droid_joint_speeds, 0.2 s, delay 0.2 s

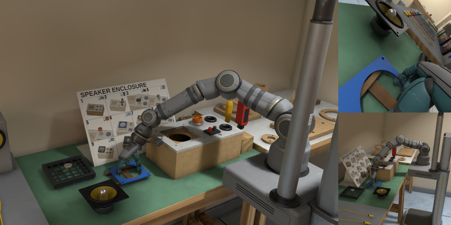R joints -14 67 40 71 -6 31 -61, 440 412 20, -1 0 -100, -3 100 0, 48, tips 16 -4 104, 13 77 106, 5 37 62. Torso joints 577. Base. Camera -555 937 729, 76 -53 -38, -56 -83 5

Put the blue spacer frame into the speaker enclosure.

[0.00, 0.00, 0.00, 0.00, 0.00, 0.00, 0.00, 0.40, -0.001, 0.008, 0.001, 0.000, 0.000, 0.000, 0.000, 0.000, 0.000, 0.000, 0.000, 0.000, 0.00]
